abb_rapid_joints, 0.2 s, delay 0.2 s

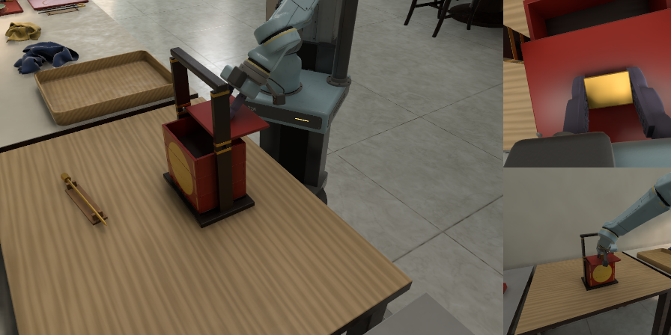R joints -59 35 -57 107 -7 27 42, 606 86 215, 53 -36 -77, -56 -83 0, 36. Torso joints 480. Base. Camera 1318 463 676, -72 -33 -61, -41 91 0
MoveAbsJ [-59.0,35.3,-56.9,107.0,-6.7,26.9,42.1], vmax, fine, tool0;
g_MoveTo 35.7;
Set_torso [480.2];
Set_base [0.0,0.0,0.0];

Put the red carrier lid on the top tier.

MoveAbsJ [-47.8,37.8,-50.3,99.8,-5.0,27.2,37.4], vmax, fine, tool0;
g_MoveTo 25.8;
Set_base [0.1,0.1,0.0];
